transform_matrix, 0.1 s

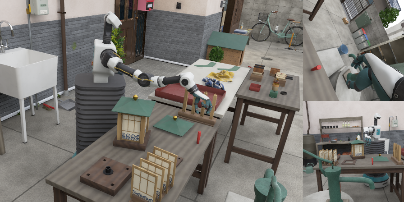R 586 -698 1011, 2 -33 -94, 98 -19 9, 45, tips 15 17 124, 23 77 126, 6 77 125, -9 40 66, -21 39 59. Base. Camera -89 -2183 1758, 21 89 -40, 98 -19 8
matrix: 0.207 0.978 0.020 0.586 0.926 -0.189 -0.327 -0.698 -0.316 0.086 -0.945 1.011; gripper: 0.045; thumb: 0.015 0.017 0.124; index: 0.023 0.077 0.126; middle: 0.006 0.077 0.125; ring: -0.009 0.040 0.066; little: -0.021 0.039 0.059
base: 0.000 0.000 0.000

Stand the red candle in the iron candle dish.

matrix: 0.233 0.972 0.018 0.602 0.920 -0.214 -0.329 -0.677 -0.316 0.093 -0.944 0.966; thumb: 0.015 0.017 0.125; middle: 0.006 0.077 0.126; ring: -0.010 0.040 0.065; little: -0.022 0.039 0.059
